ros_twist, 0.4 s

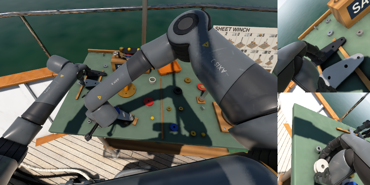R 402 147 18, 0 0 -100, 77 64 0, 32, tips 17 21 124, 26 69 125, 6 70 125, -13 40 66. L 675 212 52, 0 3 -100, -97 25 1, 68, tips 17 -4 124, 27 -89 125, 6 -89 125, -13 -40 67. Base. Head -10 54. Camera 122 -12 609, 58 -10 -81, -17 -99 0

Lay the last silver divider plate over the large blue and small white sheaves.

right_twist: {linear: {x: 0.000, y: -0.002, z: 0.048}, angular: {x: 0.00, y: 0.00, z: -0.02}}
right_gripper: {position: 0.015}
right_thumb: {thumb_x: 0.001, thumb_y: 0.017, thumb_z: -0.004}
right_index: {index_x: -0.002, index_y: -0.012, index_z: -0.003}
right_middle: {middle_x: 0.000, middle_y: -0.009, middle_z: -0.003}
right_ring: {ring_x: 0.000, ring_y: 0.000, ring_z: -0.011}
left_twist: {linear: {x: 0.000, y: 0.000, z: 0.000}, angular: {x: 0.00, y: 0.00, z: 0.00}}
left_gripper: {position: 0.068}
left_thumb: {thumb_x: 0.000, thumb_y: 0.000, thumb_z: 0.000}
left_index: {index_x: 0.000, index_y: 0.000, index_z: 0.000}
left_middle: {middle_x: 0.000, middle_y: 0.000, middle_z: 0.000}
left_ring: {ring_x: 0.000, ring_y: 0.000, ring_z: 0.000}
cmd_vel: {linear: {x: 0.000, y: 0.000}, angular: {z: 0.000}}
head: {pan: 0.00, tilt: 0.00}
